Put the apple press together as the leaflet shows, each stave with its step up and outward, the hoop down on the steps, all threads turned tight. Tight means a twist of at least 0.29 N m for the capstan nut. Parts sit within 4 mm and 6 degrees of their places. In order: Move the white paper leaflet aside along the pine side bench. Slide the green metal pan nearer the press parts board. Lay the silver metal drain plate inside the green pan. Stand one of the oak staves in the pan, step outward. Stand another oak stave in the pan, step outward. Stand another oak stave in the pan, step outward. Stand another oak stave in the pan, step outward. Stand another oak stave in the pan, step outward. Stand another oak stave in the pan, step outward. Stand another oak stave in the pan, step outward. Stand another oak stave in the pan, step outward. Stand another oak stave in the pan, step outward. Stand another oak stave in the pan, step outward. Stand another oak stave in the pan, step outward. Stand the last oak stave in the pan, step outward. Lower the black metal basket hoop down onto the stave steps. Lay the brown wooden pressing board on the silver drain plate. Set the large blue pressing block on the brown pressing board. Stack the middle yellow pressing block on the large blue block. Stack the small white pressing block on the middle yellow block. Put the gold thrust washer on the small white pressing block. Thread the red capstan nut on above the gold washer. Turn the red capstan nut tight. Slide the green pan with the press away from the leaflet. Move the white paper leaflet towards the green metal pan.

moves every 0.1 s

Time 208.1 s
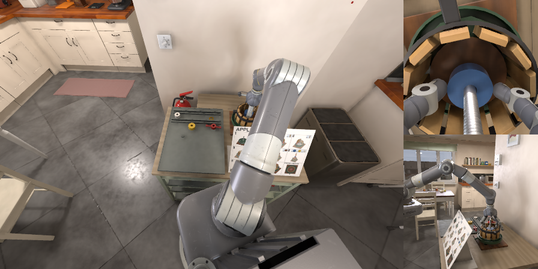C555 R582692435502600505532495595060t500457676i530594676m500540678r470597676e564570350

Rt500496500i500517491r500520487
Ri500521488r500520487
Ri500518488r500515489
R500498500i500513490r500510492
R500492500i500508493
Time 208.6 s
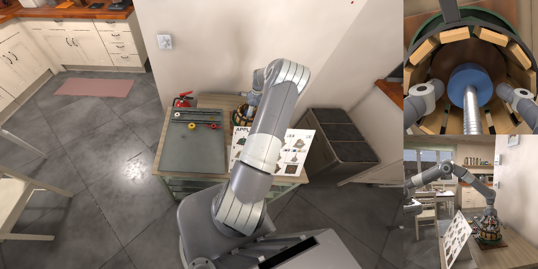C555 R582692435502600505532495595068t500453676i530621661m500544678r470620661e564570350

R499483500r500504497
R492469499500497500500i500505496r500502498
R482462498500492500500r500501499
R463479496499483500500
R446503494499475500500t500501500i500501499
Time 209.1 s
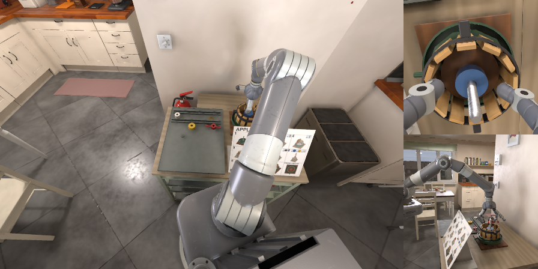C555 R574679435501600505519494598068t500453676i530625657m500545678r470621660e559561346

R438518494499472500500r500503497
R438520493499472500500e487501506
R438520493499472500500r500503497e488504508
R439521494500472500500m500499500r500504496
R438522493500472500500r500505496
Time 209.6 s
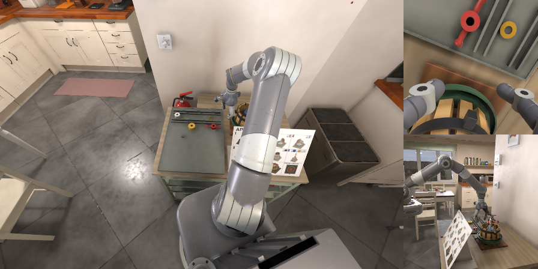C555 R540690431499600504465496594068t500454676i530625657m500545678r470620662e551562349

R438521493500472500500
R439520494500472500500
R439521494499472501500m500499500
R439521493499472500500r500503497
R440520494500473500500
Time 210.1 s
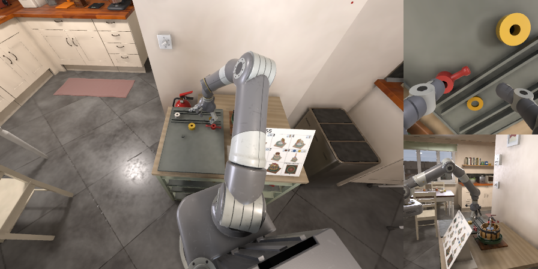C555 R506701427497600502422497562067t500454676i530625657m500544678r470623659e539569357

R446518494501476500500
R455515495500480500500r500503497
R468510497500485501500
R481506498500491501500e496509504
R493502499
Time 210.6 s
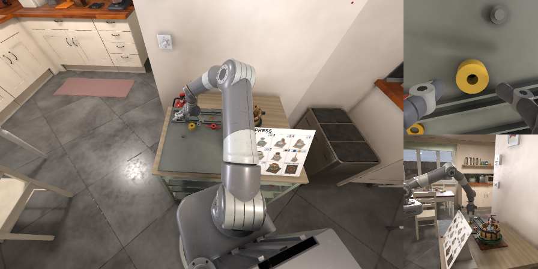C555 R484708425497600501405497532067t500454676i530625657m500544678r470622659e529577361

hold
hold
R500508500500500500500t500502500m500497500r500502498
R500516500t500507499i500496504m500489498r500499500
R500519500t500502500i500499500m500497500r500502498
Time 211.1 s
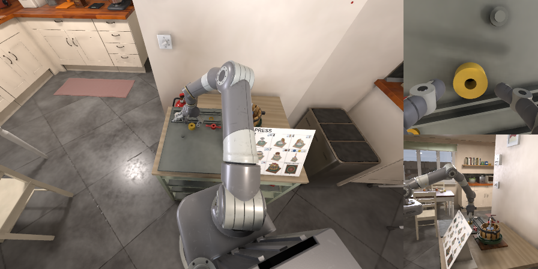C555 R484712425497600500405497532062t500455675i530624657m500541678r470621660e529579363

R499516500501500500500t500509499i500497502m500488498r500501499
R500510499t500500501i500502498m500503501
Rr500505496
Rt500498501
Rt500504500m500496500r500505495
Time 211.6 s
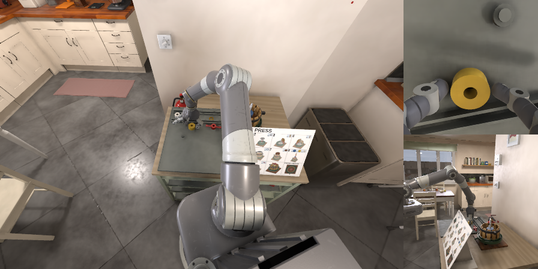C555 R483717425497600501405497532057t500458676i530625657m500539678r470621660e528582364

Rt500511500m500490500
Rt500505499i500499501m500493499r500502498
Rt500502500i500500501m500498500r500504496
Rt500504499i500499501m500493499r500504496
Rt500512497i500494505m500482495r500501499
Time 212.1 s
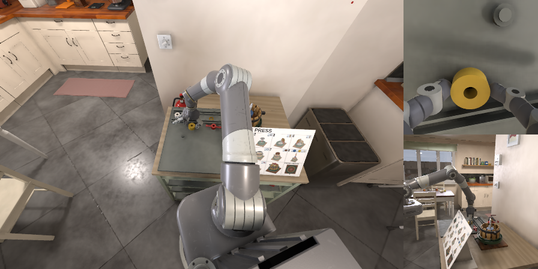C555 R483717425497600501405497532046t500463676i530625657m500533678r470620661e528582364

Rt500519495i500492507m500472491r500497502
Rt500520494i500492507m500472490r500495504
Rt500520494i500494505m500472490r500494504
Ri500494504m500471490r500496503
Ri500495504r500498502
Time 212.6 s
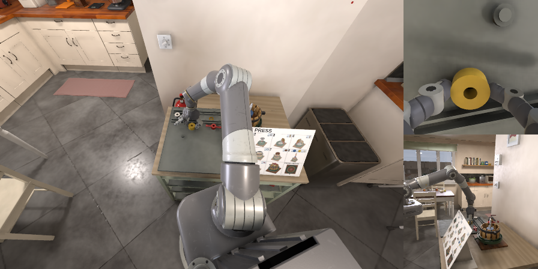C555 R483717425497600501405497532042t500465675i530612668m500531677r470608670e528582364

Ri500497502
hold
R500499500r500498501
R500493500i500499501r500496502
R502486500
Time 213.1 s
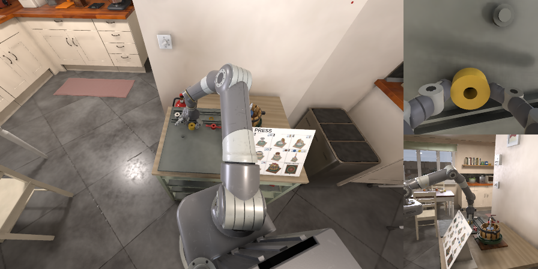C555 R483715425497600501405497532042t500465675i530609670m500531677r470606671e528581363

R511475501500501500500r500496502
R523467502500503500500r500495503
R538463504500506500500
R550463505499508500500
R555463506499509501500
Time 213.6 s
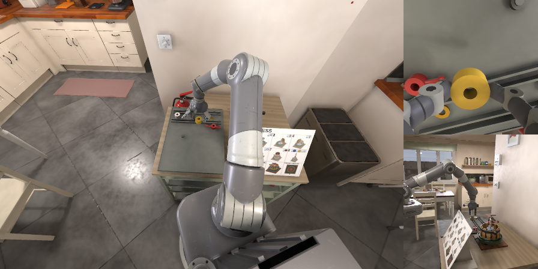C555 R499698427497600502408496539042t500465675i530606672m500531677r470600674e538568356

R555463506499509500500e532480482
R556464506499509500500e529483482
R557466507500509500500e524484482
R559468507500509500500e522487484
R559471506499509499500e521491486
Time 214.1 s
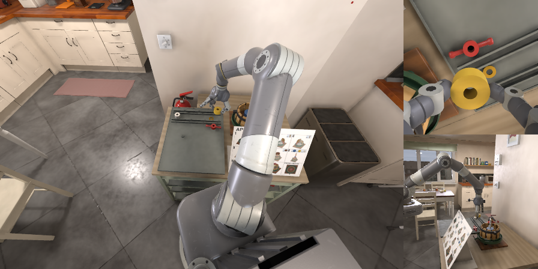C555 R531679430496600503416496554042t500465675i530606672m500531677r470600675e553558346

R561475506499509499500
R562478507500510500500
R564479507500510500500
R564481507500510500500
R559484507500509500500
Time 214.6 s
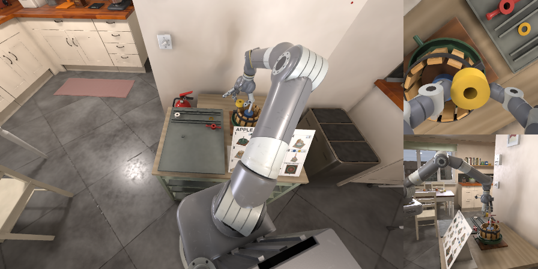C555 R565667434497600503428496569042t500465675i530606672m500531677r470600675e564558341

R553487506499508499500
R536494503499506499500
R519501502500503499500
R507503501
hold
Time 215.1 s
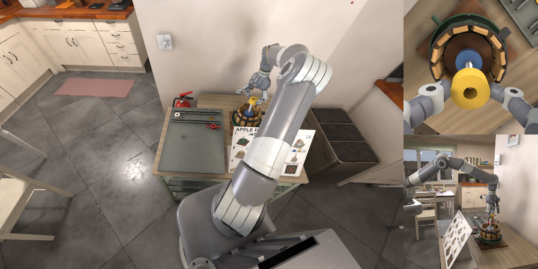C555 R582664435497600502434497575042t500465675i530606672m500531677r470600675e569562342

R500500500
hold
R499501500
R499504500501501500500
R499508500
R500510500
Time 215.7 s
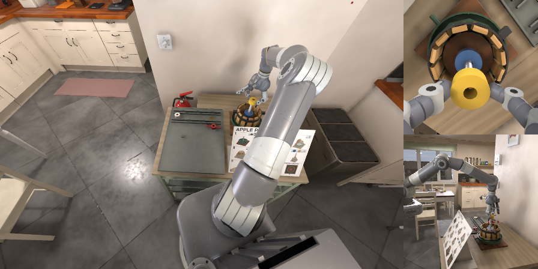C555 R582666435498600503435496576042t500465675i530606672m500531677r470600675e569562342

R500511500
R500514500
R500517499
R500524499e506511503
R500529500e507514505
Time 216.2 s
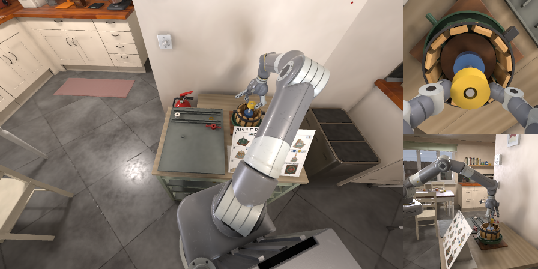C555 R582675435498600503435496576042t500465675i530606672m500531677r470600675e570566344

R500530500
R499527501
R499520500
R500511500
hold
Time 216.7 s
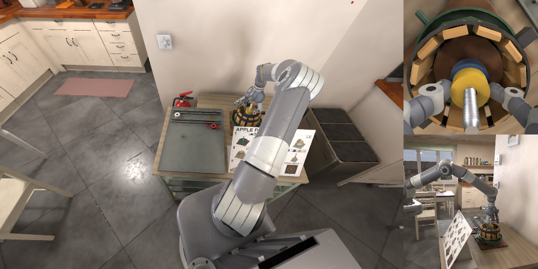C555 R582687435498600503435496576042t500465675i530606672m500531677r470600675e572572347

R500501500
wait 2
Rt500515496m500478493
Rt500505499i500501500m500492498
Rt500499500m500501500
Rt500498500m500502500
Rt500497500i500501500m500503500
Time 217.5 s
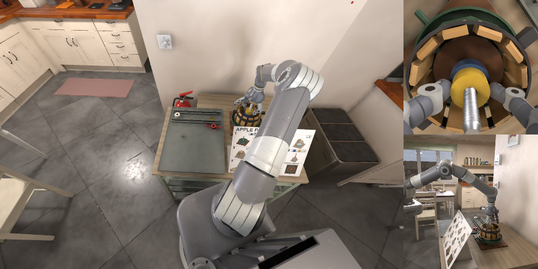C555 R582688435498600503435496576046t500464675i530606671m500533678r470600675e572572347

Rt500496500m500503500
Rt500493500i500508494m500507500r500512493
Rt500495500i500512491m500506500r500514491
Rt500497500i500511492m500504500r500513491
Ri500509493r500513489
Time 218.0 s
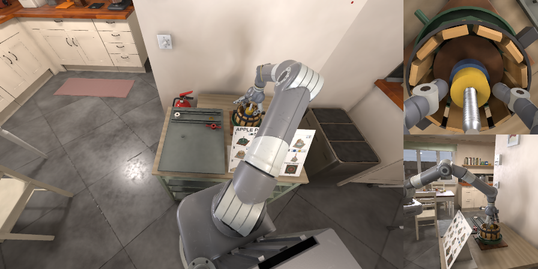C555 R582688435498600503435496576058t500458675i530613666m500539678r470610669e572572347

R500499499i500511491r500514488
R500492499r500514488
R498482500
R491469499500499500500r500509492
R480462499501497499500i500502498
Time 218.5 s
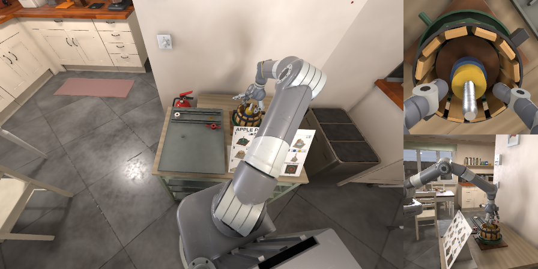C555 R581680435498600504434496575058t500458675i530624658m500540678r470619662e570567344

R461477497501495499500r500505496
R445500496501494499500m500499500r500503497
R438515496501493498500i500502498m500500501r500502498
R437518496501493498500e478496507
R437518497501493498500
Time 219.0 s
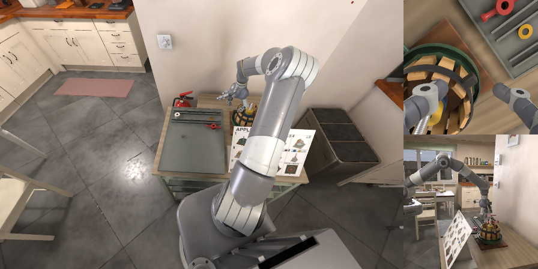C555 R552679433500600506426496567058t500458675i530623659m500540678r470624657e559559345

R438518498502493499500i500502498m500499499
R437518500502492499500t500501500i500503497m500499499
R437518502502492499500
R438519505502492499500
R439519508502493499500t500500501i500502498
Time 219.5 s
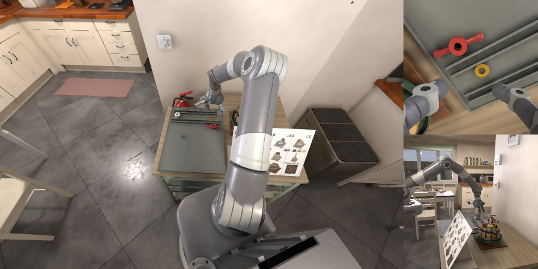C555 R518689434502600509417497556057t500458675i530622659m500539678r470624657e543563352

R439518510502493499500t500501500i500504497
R439518512503493499500e468522516
R440518515503492499500i500503497
R441518518502492499500i500501499m500499500
R441518519503493499500
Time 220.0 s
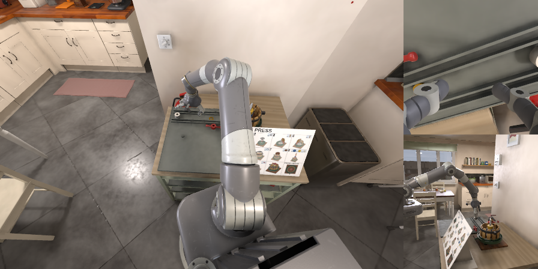C555 R485699442503599513410497543056t500459676i530625656m500539678r470624657e523576361

R441518519503493500500
R445516518503493500500
R452515516503494500500
R465511512502495500500
R480506507502497500500
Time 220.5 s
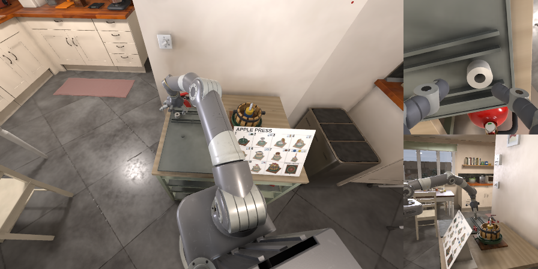C555 R457708451503599516406497533055t500459676i530625657m500538678r470624657e504596365

R492502504
hold
hold
hold
hold
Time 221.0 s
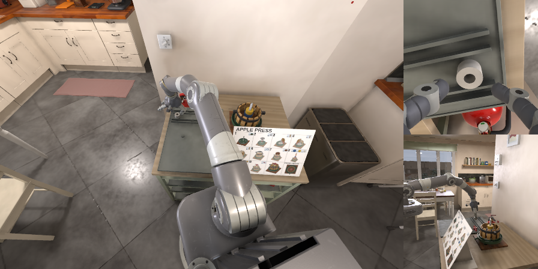C555 R455708452502598518405496532055t500459676i530625657m500538678r470624657e502598365

hold
R500508500t500502500i500499501m500497500
R500515500t500507499i500494505m500489498r500495504
R500519500t500501500i500499500m500498500r500500499
R500516500t500508499i500497503m500489498r500497503
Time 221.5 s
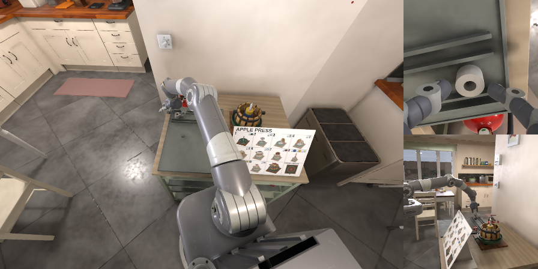C555 R455714452502598517405496532045t500463675i530621660m500531677r470622659e501601365

R501510499t500500501i500503497m500504502r500503498
Rm500503501
R500500500
Rt500504500m500496500
Rt500511500m500491500
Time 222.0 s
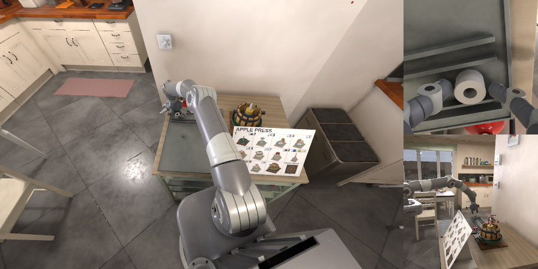C555 R455716452502598518405496532047t500464676i530619662m500534678r470625657e501603365

Rt500503499m500496499
Rt500509498i500503498m500487497r500497502
Rt500514495i500499501m500477492r500494505
Rt500519494i500495504m500472490r500492507
Ri500492506r500492506
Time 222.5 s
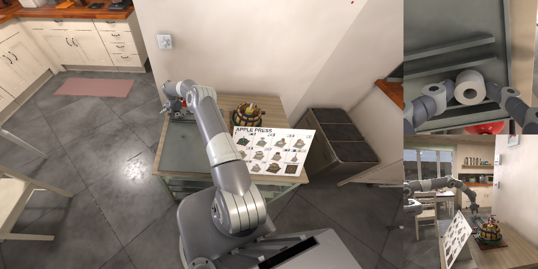C555 R455716452502598518405496532034t500469675i530619662m500527677r470620661e501603365

Rt500519494i500491506m500473490r500492506
Rt500519494i500493505r500492506
Ri500492505r500492505
Ri500492505r500492505
R500498500
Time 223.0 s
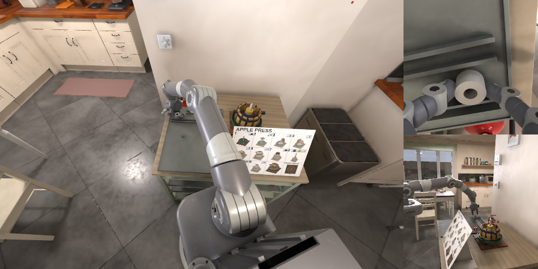C555 R455716452502598518405496532033t500470675i530606671m500527677r470607670e501603365

R500493500i500495503r500493504
R502487500
R511477498i500497501r500494503
R523470497
R540467495e533461498
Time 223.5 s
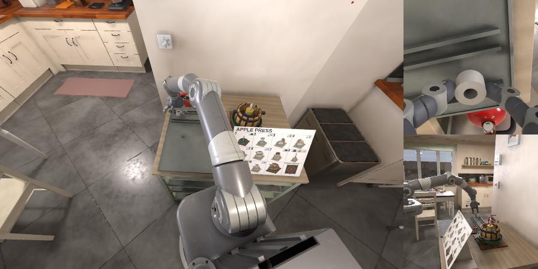C555 R460707451502598518405496532033t500470675i530600674m500527677r470599675e506593365

R552469494i500496502r500497501
R559469493499500500500
R559469492i500495502r500497501
R558470492
R558471493
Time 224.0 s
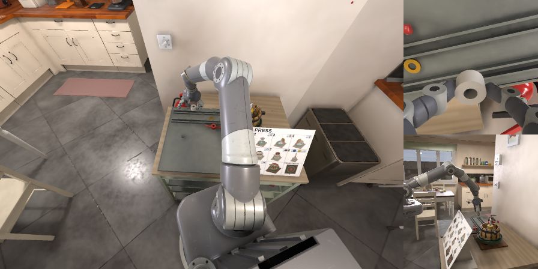C555 R490690447502598518405496531033t500470675i530595676m500527677r470595676e528572359

R559472493
R560473492
R561476492e536481481
R562478493e536484481
R562480493e532486481
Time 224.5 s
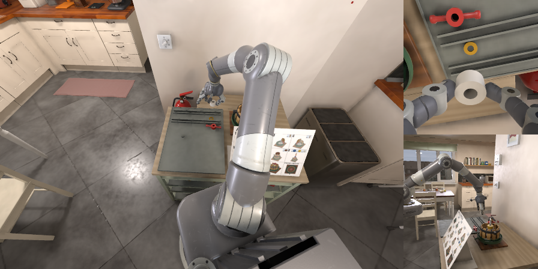C555 R523676443502598518405496531033t500470675i530594676m500527677r470595676e547559348

R562481492e530488481
R562483491e529492481
R563484492500501500500e528494482
R564486492
R563486492
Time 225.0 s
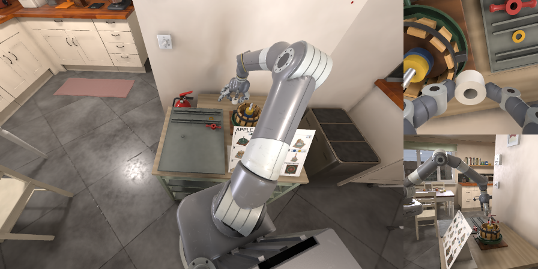C555 R558667438502598518405496532033t500470675i530594676m500527677r470595676e563554338

R559487493
R552490494
R536497495
R519503497
R507503500
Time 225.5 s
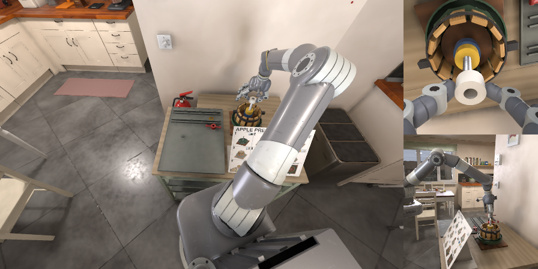C555 R582663435501598518405496532033t500470675i530594676m500527677r470595676e572555333

hold
hold
R499500499
R499501499
R500504500
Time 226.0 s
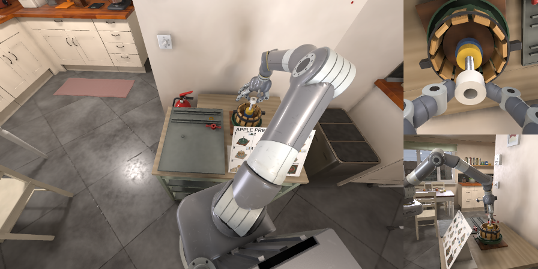C555 R582664435502598518405496532033t500470675i530594676m500527677r470595676e572555333

R500508500500501500500
R499511500
R499512500
R500515500
R501518500
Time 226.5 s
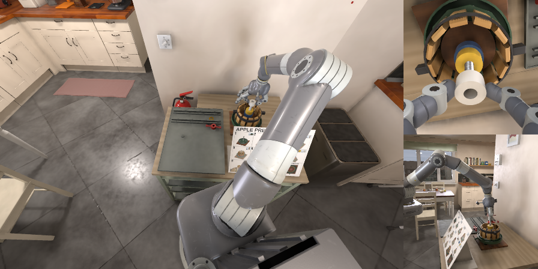C555 R582670435502598517406496533033t500470675i530594676m500527677r470595676e573558335

R500523500
R499526499
R499520500
R500512500
hold
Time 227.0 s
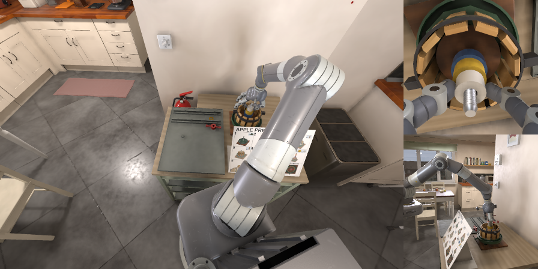C555 R582681435502598517406496533033t500470675i530594676m500527677r470595676e574562338

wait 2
R500500500
Rt500516495m500478492
Rt500508500i500505498m500484496r500505498
Rt500482508i500515492m500510506r500514492
Rt500454506i500520488m500538506r500523486
Rt500445501i500521486m500558501r500523485
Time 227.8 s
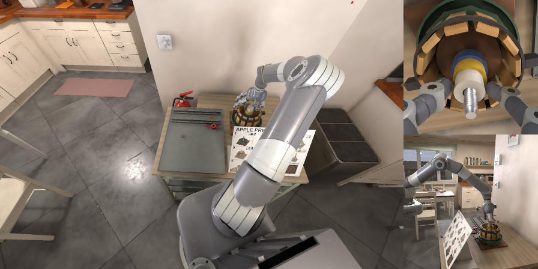C555 R582681435502598518406496533057t500456682i530606670m500537683r470607670e574562338

Rt500451494i500516489m500545498r500518487
Rt500473493i500510493m500529494
Rt500486495i500507495m500515496
Rt500493497m500510497
R500499500
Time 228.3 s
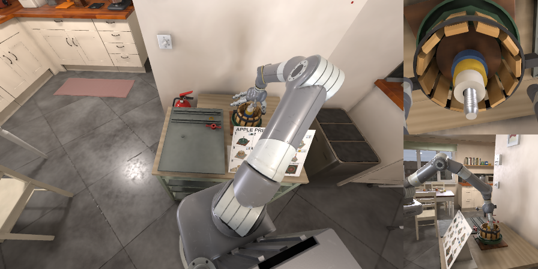C555 R582681435502598518406496533152t500409677i530624658m500589679r470624657e574562338

R500492500i500501499
R499482500t500499500m500499500e501493494
R496468500500499500500t500504502i500500499m500493503r500498502
R492460501499498500500t500504500i500502498m500497500r500501500
R487468502498498501500t500505500i500502498m500497500
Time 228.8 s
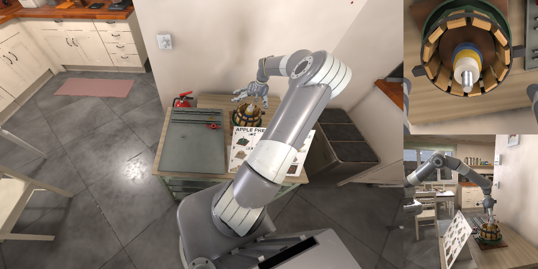C555 R580669435502598518405496532152t500410677i530621660m500586680r470624657e573557335

R482482503497497501500m500499498
R481492504496496501500t500503499m500498499
R479497504497496501500t500503499m500497499
R480500504497496501500t500504500m500496500
R480500504497496501500t500507500m500492500
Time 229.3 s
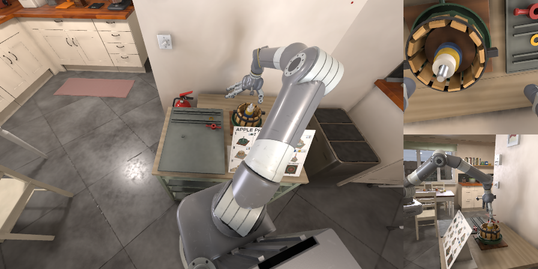C555 R570664437499599512403496525143t500415676i530622660m500582678r470624658e569557338

R480501504497496502500t500509500m500495500
R480501504497496502500t500506500m500492500
R480502503497496501500t500508500m500496500
R480503503497497501500t500507500m500492500
R480506503497497501500t500507500m500495500
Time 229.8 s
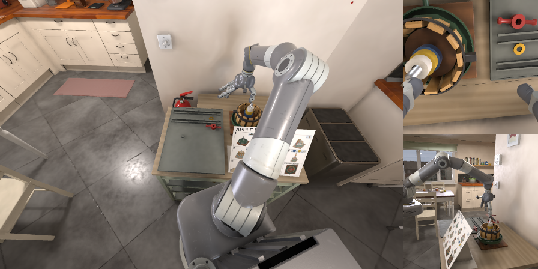C555 R559665439496600506402495518123t500426676i530622660m500572678r470624658e565560342

R480508504497496501500t500507500m500492500
R481510504497496500500t500507499m500495500
R480512504497496500500t500507499m500492500
R480514503497496501500t500507500m500495500
R480516504497496501500t500507500m500492500
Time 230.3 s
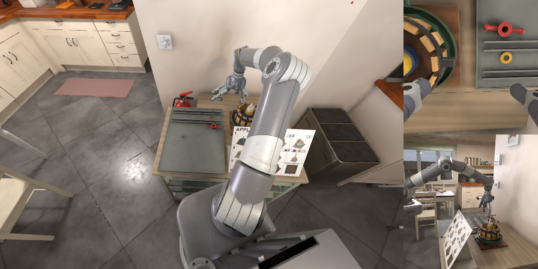C555 R548671441495600500401495511103t500436676i530622660m500562678r470624658e560566349

R480519504497496501500t500507500m500495500
R480522504498496501500t500507500m500492500
R480525503498496500500t500507500m500495500
R481527503497497500500t500507500m500492500
R479528504497496501500t500507500m500495500e492525514
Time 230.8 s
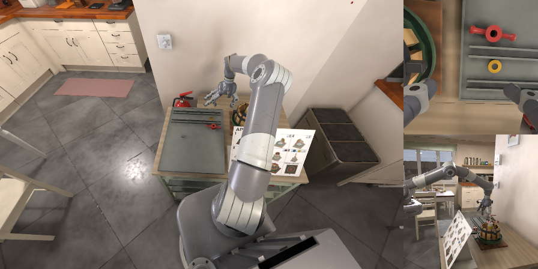C555 R537683443494600493400494504085t500445676i530622660m500554678r470624658e555576357

R480528504497496501500t500507499m500492498
R481528504497496500500t500506497m500495499
R479528503498496500500t500507494m500492493
R479528503498496500500t500505494m500493493
R481528504497496500500t500505493m500495493
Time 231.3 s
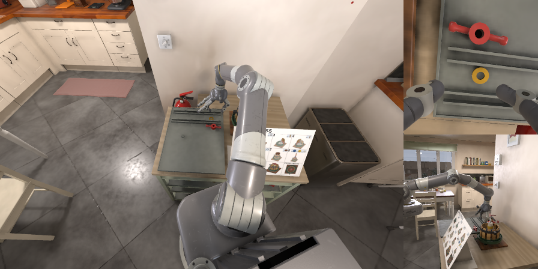C555 R526699444494599487400493497064t500455672i530622660m500542672r470624658e548591364

R483532504498497500500t500505492m500496492
R485535503498497500500t500505493m500496493
R491529501t500503495m500497494
R497521500t500502496
R500510500m500501500
